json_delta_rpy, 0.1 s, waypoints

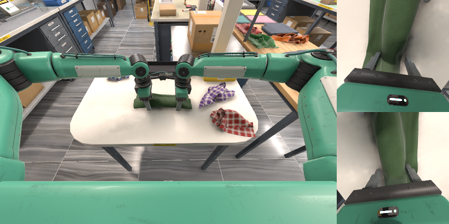R 558 -48 15, 0 9 -100, 100 0 0, 72. L 561 97 15, 1 -8 -100, -100 0 -1, 72. Base. Head 0 52. Camera 131 0 489, 61 0 -79, 0 -100 0

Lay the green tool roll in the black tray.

{"right": {"position": {"x": 0.0, "y": 0.2, "z": 0.1}, "rotation": {"roll": -2.3, "pitch": 0.1, "yaw": 0.0}}, "left": {"position": {"x": 1.7, "y": 24.1, "z": -0.6}, "rotation": {"roll": 2.3, "pitch": 0.1, "yaw": 0.0}}, "base": {"forward": 0.1, "left": 0.4, "turn_left": 0.0}, "head": {"pan": -0.7, "tilt": -0.2}}
